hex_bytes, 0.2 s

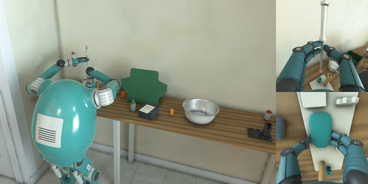R -378 1003 1888, -2 100 1, -94 -2 33, 54, tips 0 -38 145, 12 34 146, -12 32 146. L -424 720 2032, 80 2 60, 59 -16 -79, 3, tips 0 11 145, 12 -9 146, -12 -9 146. Base. Camera 1027, 2 45 89, 100 -3 0

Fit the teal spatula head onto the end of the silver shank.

8008027E88008008009AC800800800800800800800800800800800800800800800FFF800800800800800800800800800800800800
